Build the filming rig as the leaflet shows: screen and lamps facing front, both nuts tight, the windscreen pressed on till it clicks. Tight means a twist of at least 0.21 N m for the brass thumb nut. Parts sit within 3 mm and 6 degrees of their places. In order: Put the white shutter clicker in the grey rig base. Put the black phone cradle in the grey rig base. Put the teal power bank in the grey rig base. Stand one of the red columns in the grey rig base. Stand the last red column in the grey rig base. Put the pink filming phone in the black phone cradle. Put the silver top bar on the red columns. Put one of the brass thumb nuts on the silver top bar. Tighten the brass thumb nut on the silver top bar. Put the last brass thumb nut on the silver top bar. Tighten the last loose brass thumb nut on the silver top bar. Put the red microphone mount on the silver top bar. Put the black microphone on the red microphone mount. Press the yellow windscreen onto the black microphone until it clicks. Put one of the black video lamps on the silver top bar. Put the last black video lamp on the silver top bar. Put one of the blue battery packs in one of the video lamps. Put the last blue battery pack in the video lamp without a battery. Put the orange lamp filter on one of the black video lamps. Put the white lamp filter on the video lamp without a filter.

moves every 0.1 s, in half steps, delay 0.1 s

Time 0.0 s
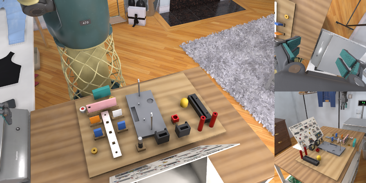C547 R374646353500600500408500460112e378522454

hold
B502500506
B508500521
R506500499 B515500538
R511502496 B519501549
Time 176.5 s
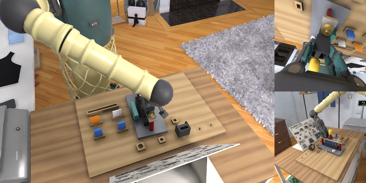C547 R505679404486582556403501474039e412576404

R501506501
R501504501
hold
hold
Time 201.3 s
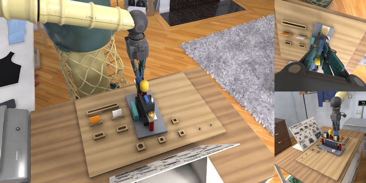C547 R495661433500600500597500525011e385563403

R501508501
R500510500
R500510500
R500510500
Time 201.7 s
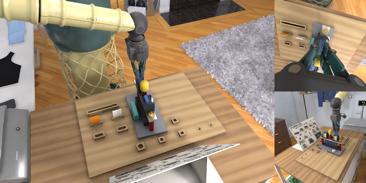C547 R495663433500600500597500525011e386564403

R501510501
R501510501
R500510500e499512493
R500510500e499512493
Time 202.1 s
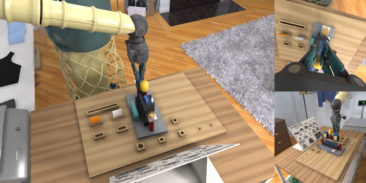C547 R496665433500600500597500525011e387566402

R500510500
R500510500
R499510501
R499510501
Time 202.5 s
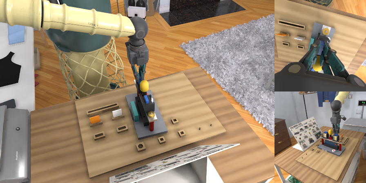C547 R495668433500600500597500525011e387567402

R500510500
R501510501
R501508501
R500508500
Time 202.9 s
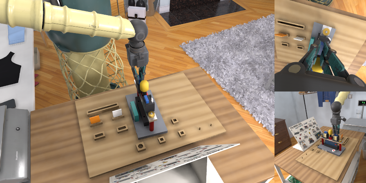C547 R495670433500600500597500525011e388568401

R500510500
R500510500
R500510500
hold
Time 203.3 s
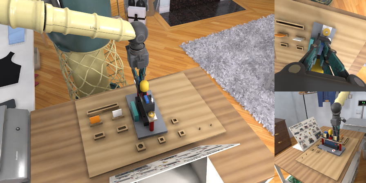C547 R495672433500600500597500525011e389568401

hold
hold
R501500501500500500514
R501500501500500500508
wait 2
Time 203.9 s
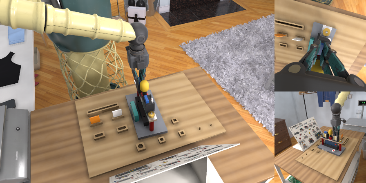C547 R495673433500600500597500525011e389569401

hold
hold
R500496500
R499478501
